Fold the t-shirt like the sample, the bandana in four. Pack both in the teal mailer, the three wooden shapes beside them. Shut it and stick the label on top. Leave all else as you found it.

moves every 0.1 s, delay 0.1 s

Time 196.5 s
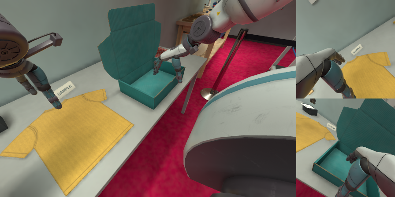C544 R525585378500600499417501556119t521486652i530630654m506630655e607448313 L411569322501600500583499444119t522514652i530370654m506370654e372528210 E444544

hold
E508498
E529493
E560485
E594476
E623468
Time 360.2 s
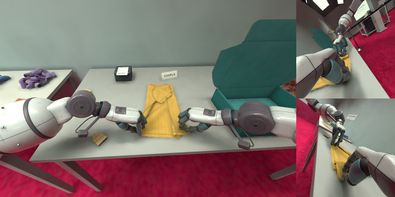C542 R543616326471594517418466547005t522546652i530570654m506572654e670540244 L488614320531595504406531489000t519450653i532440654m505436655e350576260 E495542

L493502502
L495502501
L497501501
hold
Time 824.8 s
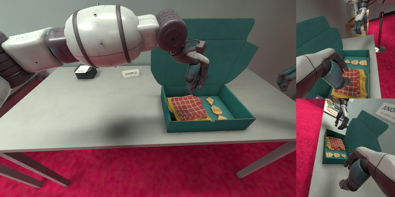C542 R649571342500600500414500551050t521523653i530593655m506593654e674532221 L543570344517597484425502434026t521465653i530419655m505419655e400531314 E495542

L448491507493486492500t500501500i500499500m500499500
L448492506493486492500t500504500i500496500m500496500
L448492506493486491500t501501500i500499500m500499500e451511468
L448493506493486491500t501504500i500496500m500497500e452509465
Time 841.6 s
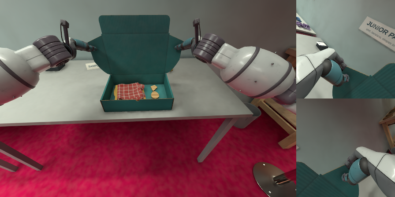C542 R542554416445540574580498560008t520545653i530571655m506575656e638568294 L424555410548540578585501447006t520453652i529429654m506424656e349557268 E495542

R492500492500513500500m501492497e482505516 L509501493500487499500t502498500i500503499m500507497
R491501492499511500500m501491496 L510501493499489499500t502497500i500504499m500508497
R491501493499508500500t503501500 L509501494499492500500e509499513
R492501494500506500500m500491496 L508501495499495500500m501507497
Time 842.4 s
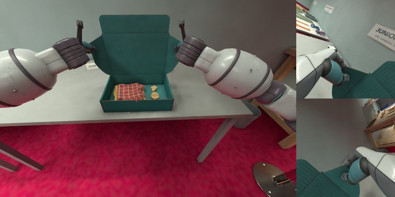C542 R539554411461540583590498543006t522545653i530571655m506572654e629571301 L428555406531540586594501465004t522453653i530430654m506426655e354559275 E495542

Lt500502500m500503499
Lt500499500
Lt500495499i500502500m500504499
Lt500494498i500503499m500505498
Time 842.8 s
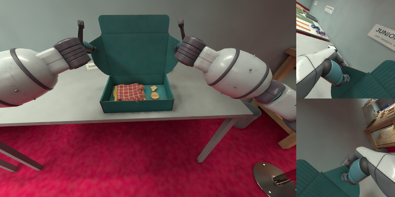C542 R539554411461540583590498543006t522544654i530571655m505571654e629571301 L428555406531540586594501465005t522453653i530430654m506426655e354559275 E495542

hold
Rt502502499 Lt501497499
Li500501500
R498501500500501501500 L501501499500499500500t501496499i500502499m501506498
R497501497500504501500t501502499 L501501496500496500500
R496500495500507500500m501493497 L502501493500492499500
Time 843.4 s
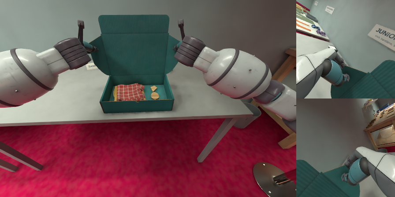C542 R539554411463540584591499541007t521543653i530571655m505571654e628571301 L428555405529540587595501468004t522453652i530431653m506427655e355559276 E495542

R494500494500509500500t501503499 L504500493500490499500i500501500m500505498
R492500494499510500500t502504500 L507500494499489500500
R491501495499510500500 L510501496499490500500
R490501495499509500500t502504500e479500515 L511501497500491500500e516500519
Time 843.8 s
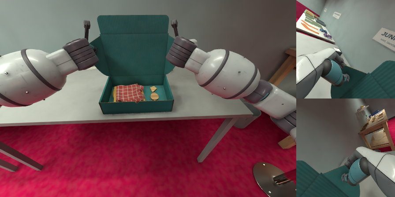C542 R537554408474540588596499529007t522544653i530571655m506571654e621573306 L429555402517540590598500481004t522452652i530430654m506426655e360561281 E495542

R490501495500506500500t501504499e485499511 L510501496500494500500
R490501495t501504499m500493497 L510501496t501498499
R491501495 L511501496
R491501496 L511501496t500499500
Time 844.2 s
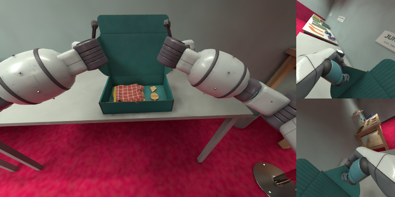C542 R534554406478540589597499524005t522545653i530571655m506570654e617573309 L432555401512539591599501487002t522451652i530430654m506427655e363561285 E495542

R491501496499499501500 L511501497499502500500i500503499
R490501496499498501500m500495498 L510501498499503500500t500498500
R490501497500496500500t500502500 L510501498499504500500
R490501497500496500500t500499500i500501500m500498499 L510501498499504500500t500499500i500502500m500502500
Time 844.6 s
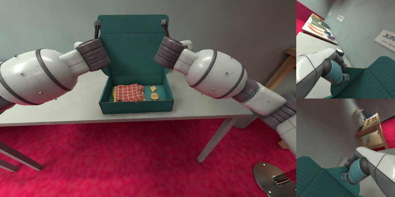C542 R531554405476540589596499526003t522547653i530571655m506569653e616574310 L436555399515540591599501484001t522451652i530430654m506429654e364561285 E495542

R490501497500496500500t499498500i500502500m501500499 L511501498499504500500t500500499i500501500m500501500
R489501497500495500500i500501500e500499500 L512501498500505500500t500501500i500501500m500499500
R488501498500495500500t499495500i500503500m501503500e500496501 L512501498500505500500i500501499m500499500
R489501498499496500500t500497500i500501500m500501500e499498501 L512501498500505500500
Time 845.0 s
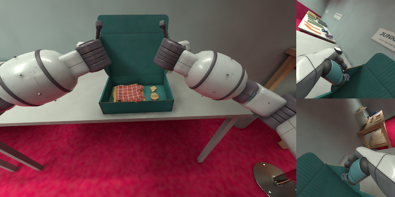C542 R527554403471539587595499532007t522544653i530573655m507571653e616573310 L440555398520539590598500478003t522452652i530427655m506429654e364562285 E495542

R488501498499496500500t500495500i500504499m500505500 L513501499499505500500i500502499
R488501498500495500500t500498500i500501499m499502500 L512501500499505500500t500501500i500502499m500498500
R488501499500496500500t500495500i500504499m499506500 L512501501500504500500t500505500i500500499m500495500e502497503
R489500500500497500500t500498501i500501500m499504501 L513501501500504501500t500503500i500504498m500498500
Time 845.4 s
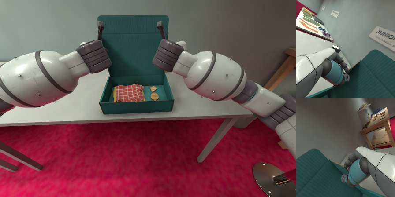C542 R523555402467540585593499537017t521540653i530580655m506576653e615574310 L444555398524539589596500473009t522454652i530423655m506426654e364562286 E495542

R490500501500498500500t500496500i500502499m500506500 L512501501t500506500i499502498m500496500
R491500501m500503501 L511501501t499505500i499504498m500499500
R493500501500499500500t500497500 L509501502t499509500i499500498m500495500
R494500501t500498500i500496500 L508501502t499507501i500500499m500496500
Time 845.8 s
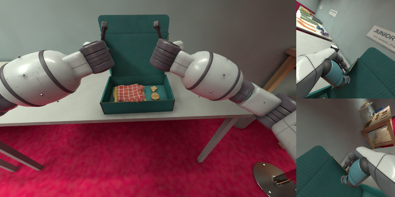C542 R519554402465540585592499538026t521536653i530585655m506581654e613574311 L448555398526540588596501472019t522461652i529420654m506423654e366561287 E495542

Lt500504501i500500499m500496500
Ri500493499
Ri500492499 Li501503499
Ri500492498 Li501504499
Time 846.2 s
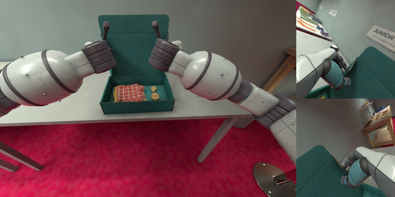C542 R518554403465540585592499538027t521535653i530585655m506581655e612575312 L448555399526540588596501472027t521465653i529416654m506419654e366562288 E495542

Ri500492498
Ri500492498 Li500505499
hold
Ri500493499 Li500506499
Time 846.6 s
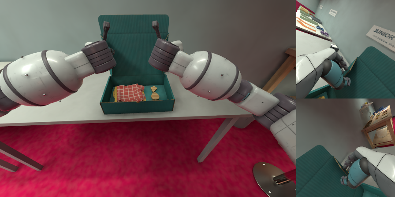C542 R518554403465540585592499538025t521535653i530581654m506581655e612575312 L448555399526540588596501472027t521465653i530416654m506419654e366562288 E495542

hold
hold
R500501500 L500501500i500505500
R502501499i499496499e504496499 L498501499
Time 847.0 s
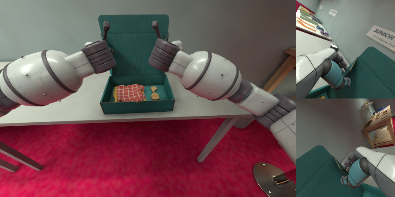C542 R519554403465540585592499538024t521535653i530579655m506581655e612575311 L448555399526540588596501472026t521465653i530418654m506419654e366562288 E495542

R506500498 L495501498
R509500499i500498499 L492501498i500504499
R510500499 L491501498
R510500500i500499499 L491501499i500502499
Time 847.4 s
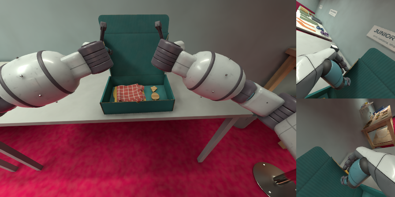C542 R522554402465540585592499539024t521535653i530578654m506581655e616574310 L445555398526540588596501471025t521465653i530421654m506419654e364562285 E495542

R510500501i500501500 L491500500e493496494
R509500501 L491500500e493495494
R507500501i500501501 L493500500i499500500
R504500501i500501500 L495501500i500499500
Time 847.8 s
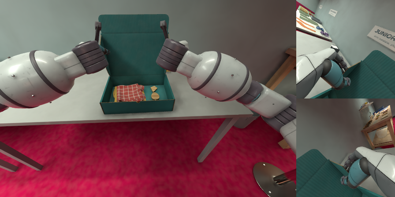C542 R525554402465540585592499539024t521535653i530579654m506581655e618574308 L442555398526540588596501471025t521465653i530421654m506419654e362560283 E495542

R502501501i500501500 Li500499500
Li500499500
Ri500501500
hold
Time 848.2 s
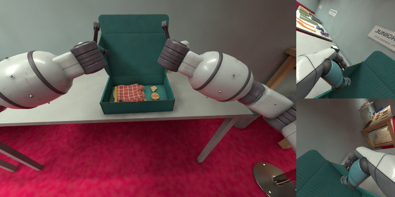C542 R526554402465540585592499539025t521535653i530581654m506581655e619574308 L441555398526540588596501471026t521465653i530419654m506419654e361560282 E495542

hold
Ri501500501 L500500501i500500501
R498500500500499500500t500499500i501501501m500501500 L502500500t500501500i500499501m500498500
R496499500500498500500 L506499499500501500500i500499500
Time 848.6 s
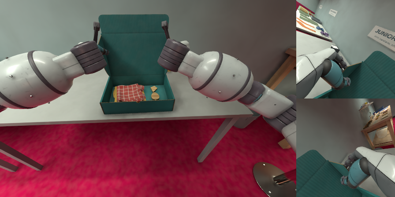C542 R526554402464540585592499539026t521535653i530583655m506581655e619574308 L441555398526540588596501471027t521465653i530417655m506419654e361561282 E495542

R494499499500497500500 L510499498500503500500m500499500
R491499499500495500500 L511499499500504500500
R489500500500495500500i499498499e501497500 L511499501500505500500
R489500501500495500500 L511500502500505500500
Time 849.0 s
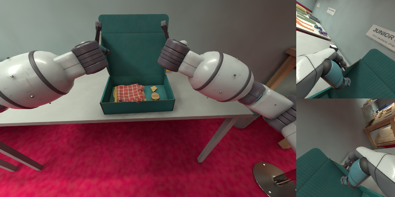C542 R522554402460540582590499544028t521534653i530584655m506582655e619574308 L446555397531540586594501466029t521466653i530415655m506418654e362561283 E495542

R490499502500495499500i499497499 L510500503500505500500i500504499
R490500502500495499500 L509500503500505500500
R492500503500496500500i500496499 L508499503500504500500i500505499
R492501503500496500500 L508500504500504500500i500505499
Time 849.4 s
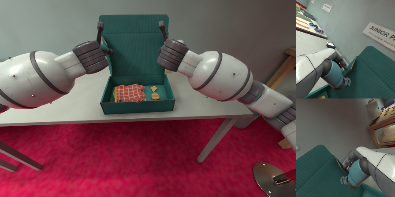C542 R518554403455540580587498550028t521534653i529584655m506582655e619573308 L449555398536540584592501461029t521466653i530415655m506418654e362561283 E495542

R494501503500496500500 L507500504500504500500i500505499e500497501
R495500503i500495499 L505501504i501505499
R497500503500498500500 L503500503500502500500
R497500502i501496499 L503500502500502500500i500504499
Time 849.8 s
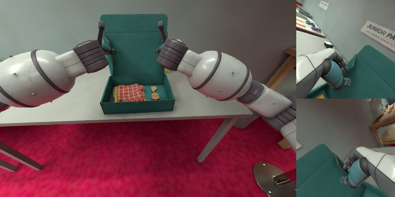C542 R516554404453540578585498552027t521534653i529583654m506582655e618573308 L451555400538540583591501458028t521466653i530417654m506418654e362561284 E495542

R498500501
R498500500500499500500
hold
R500500500i500498500 Li500502500
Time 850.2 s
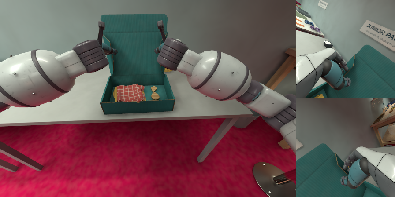C542 R516554404452540578584498554027t521534653i530581654m506582655e618573308 L452554400540540583590501456027t521466653i530419654m506418654e362561284 E495542

hold
Li500501500
hold
Ri499499500
Li501500500
R502500499 L498501499
R506501497500501500500i500499500 L494501496500499500500
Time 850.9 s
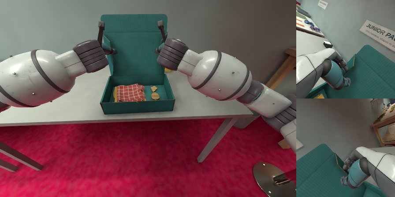C542 R516554404451540578584498554027t521534653i529581655m506582655e619573308 L452555400540540583590501456028t521466653i530418654m506418654e362561284 E495542

R512501495500502500500i500499500e509497495 L489500494500498500500
R517500495500503500500e512496493 L484500493500497500500i499500500
R521499497500503500500i501500500e512496492 L480500495500497500500
R522500500500503500500e514498490 L478500498500497500500
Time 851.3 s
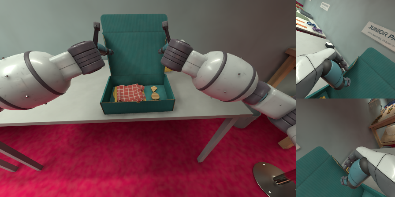C542 R523554402454540579586498550027t521534653i530581655m506582655e623573305 L445555397536540584592501460028t521466653i530418654m506418654e359561280 E495542

R522500502e516497489 L477500499
R523500502500499500500i500501500 L477500499500501500500i500499501
R523500499500495500500t500499500m500501500 L477500497500505500500t500501500i500498501m500499500
R522500495500491500500i499502500 L479500493500509500500i500499500e477492469
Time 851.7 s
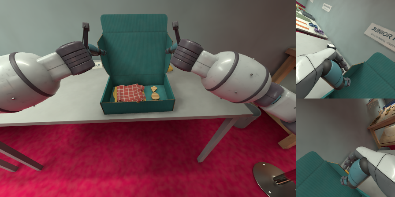C542 R531554402454540579586498551027t521534653i530582655m506582655e628572301 L437555397536540584592501460028t521466653i530417655m506418654e355560275 E495542

R520500489500488500500t500498500m500502500 L482500487500512500500t500502500i500499499m500498500e474489463
R517499485500487500500i500502500 L486500482500513501500
R516500487500486499500t501498500i500502500m500502500 L485500484500515501500t500502500i500499500m500498500
R518500495500484499500 L482500492500516500500i500499500
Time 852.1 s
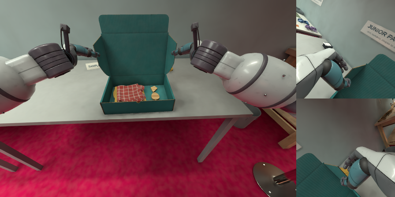C542 R538554397440541569575498566031t521532653i530584655m506584655e645568286 L430555391551541576582502443032t521468653i530416654m506416654e343556258 E495542

R521500503500485500500t500498500i500502500m500502500e530481467 L478500500500515500500t500502500i500498500
R523500507499486500500i500501500 L476500503500514500500i500499500m500499500
R524500508499486500500t500498500i500501500 L475500506500513500500i500498500m500499500
R524500510500486500500i500501500m500501500 L475500507500513500500m500499500
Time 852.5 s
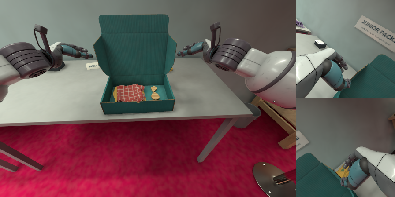C542 R547554399428541556560498580035t521530653i530586655m505586655e655560274 L421555391565541564569502428035t521470653i530414654m506414654e337552246 E495542

R520500512500486500500t500498500i500502500m500502500 L479500510500514500500t501502500i500498500m500498500
R514500514500485500500 L484501513500516501500e497485496
R508500516500485500500 L489500516500516501500m500498500e500484504
R503501518500485500500t500499500i500501500 L494499518500514500500t500501500
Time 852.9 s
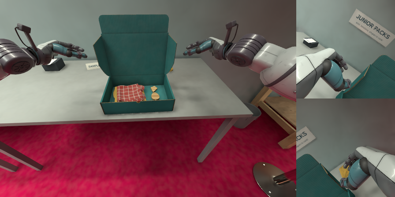C542 R552555403418542540543498590038t521529653i530587655m505588655e658556270 L415555395577542548552502415039t522471653i530413654m506412655e336546244 E495542

R499500519500486500500t500499500m500501500 L498499520500513500500t500501500i500499500
R497500522500487500500i500501500 L500500522500512500500
R495499524500487500500t500499500 L502499524500512500500t500501500i500499500m500499500
R492500524500488500500t500499500e484499525 L505501524500512500500t500501500
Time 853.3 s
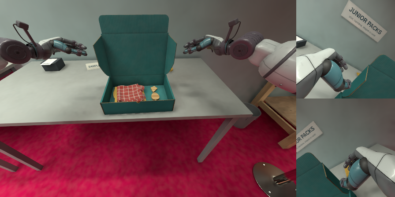C542 R551554411412542523524498597040t521528653i530588655m505589655e654554277 L415555403585541533536502407040t521472653i530412654m506412655e339546253 E495542

R491499522500490500500 L507500523500511500500
R492500517500492500500 L506499518501508500500
R494500511500495500500 L505499512501505501500
R497499505501498500500 L503499505
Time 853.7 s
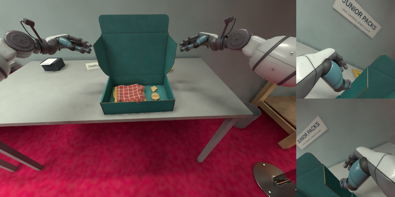C542 R548555418410542512512498599041t521527653i530589655m505589655e648556285 L418555410588542522524502403041t521473653i530411654m506411655e345551263 E495542

hold
R500500500500500500500
hold
hold
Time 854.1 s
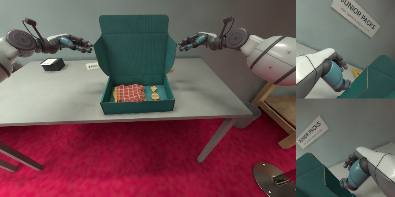C542 R548554419410542512512497599041t521527653i530589655m505589655e648556286 L418555411588542522523503403041t521473653i530411654m506411655e345551264 E495542

R500500500
hold
R500499499
hold
